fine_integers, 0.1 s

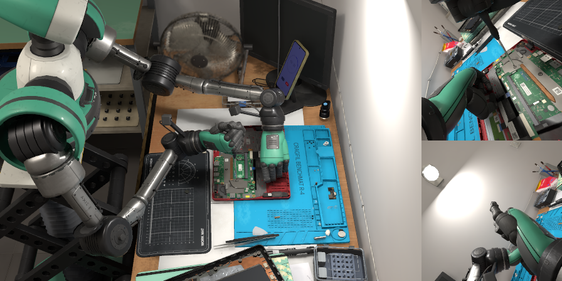R 506 2 220, 83 43 36, 40 -90 14, 0, tips 54 100 77, 23 46 56, 5 45 53, -12 42 46, -29 41 44. L 555 -10 10, 0 1 -100, 6 100 1, 1, tips 18 -35 106, 18 -59 108, 7 -43 74, -10 -40 65, -21 -39 59. Base. Camera 439 -1183 1246, -2 73 -68, 100 -3 -6
50553,218,21985,-15603,-5107,-23628,0,5375,9972,7749,2341,4646,5636,544,4468,5286,-1233,4197,4632,-2872,4053,4351,55495,-1023,1004,-930,-31361,-171,58,1786,-3542,10611,1830,-5852,10787,652,-4349,7422,-972,-3980,6549,-2125,-3903,5915,0,0,0

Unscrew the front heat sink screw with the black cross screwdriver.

49957,880,21757,-14382,-6298,-22263,0,5461,9962,7734,2279,4825,5533,535,4694,5172,-1253,4348,4540,-2909,4166,4354,55497,-864,325,-902,-31319,-311,264,1785,-3538,10612,1740,-6202,11087,646,-4387,7479,-974,-3978,6557,-2072,-3835,5862,-18,-4,0
